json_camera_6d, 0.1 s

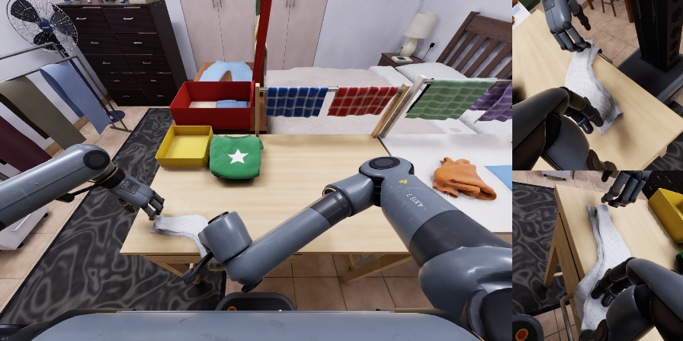R -111 241 504, 12 80 59, -64 -39 66, 44, tips 17 17 124, 26 77 125, 6 77 125, -15 77 121. L -369 136 569, -24 65 72, -96 -26 -9, 50, tips 17 -15 124, 27 -80 125, 6 -81 125, -16 -80 121. Base. Head 0 50. Camera 1349, 0 -64 -77
{"right": {"position": [-0.111, 0.241, 0.504], "rotation": [-0.761, 0.453, -0.465, -0.638, -0.390, 0.664], "gripper": 0.044, "thumb": [0.017, 0.017, 0.124], "index": [0.026, 0.077, 0.125], "middle": [0.006, 0.077, 0.125], "ring": [-0.015, 0.077, 0.121]}, "left": {"position": [-0.369, 0.136, 0.569], "rotation": [-0.127, 0.716, -0.687, -0.962, -0.258, -0.091], "gripper": 0.050, "thumb": [0.017, -0.015, 0.124], "index": [0.027, -0.080, 0.125], "middle": [0.006, -0.081, 0.125], "ring": [-0.016, -0.080, 0.121]}, "base": [0.000, 0.000, 0.000], "head": [-0.001, 0.872]}

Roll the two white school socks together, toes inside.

{"right": {"position": [-0.111, 0.241, 0.504], "rotation": [-0.761, 0.453, -0.465, -0.638, -0.390, 0.664], "gripper": 0.044, "thumb": [0.017, 0.017, 0.124], "index": [0.026, 0.077, 0.125], "middle": [0.006, 0.077, 0.125], "ring": [-0.015, 0.077, 0.121]}, "left": {"position": [-0.368, 0.130, 0.561], "rotation": [-0.145, 0.710, -0.690, -0.975, -0.219, -0.021], "gripper": 0.041, "thumb": [0.017, -0.019, 0.123], "index": [0.027, -0.077, 0.125], "middle": [0.006, -0.080, 0.124], "ring": [-0.016, -0.076, 0.121]}, "base": [0.000, 0.000, 0.000], "head": [0.000, 0.872]}
